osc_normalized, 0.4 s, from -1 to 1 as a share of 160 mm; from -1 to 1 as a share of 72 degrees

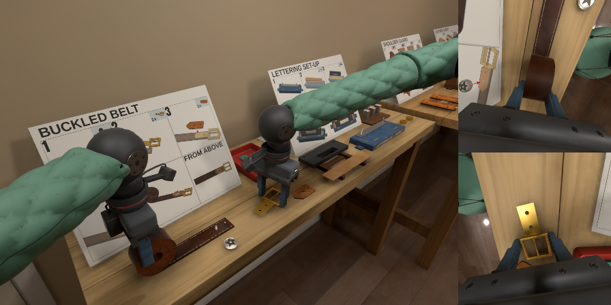R 522 -428 15, 0 0 -100, 98 -18 0, 56. L 654 -108 59, 0 1 -100, -93 36 0, 38. Camera 325 102 470, 46 -74 -50, -86 -51 -2

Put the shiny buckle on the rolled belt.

[0.097, 0.201, 0.186, 0.001, 0.000, -0.043, 0.17, 0.000, 0.000, 0.000, 0.000, 0.000, 0.000, 1.00]
